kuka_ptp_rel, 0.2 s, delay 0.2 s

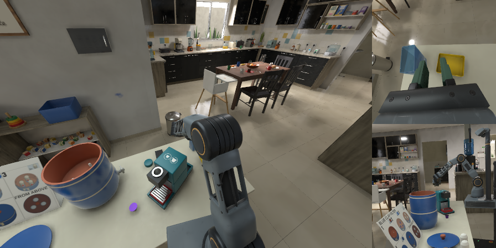R joints -11 26 106 -68 60 -58, 555 -58 266, 31 -76 -57, -93 -38 0, 28. Torso joints 470. Base. Camera 26 148 780, 77 -17 -62, -22 -98 0

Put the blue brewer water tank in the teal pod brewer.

PTP_REL {A1 0.00, A2 0.45, A3 -0.51, A4 0.11, A5 0.05, A6 -0.19}
SET_base({forward 1.6, left 0.0, turn_left -0.05})
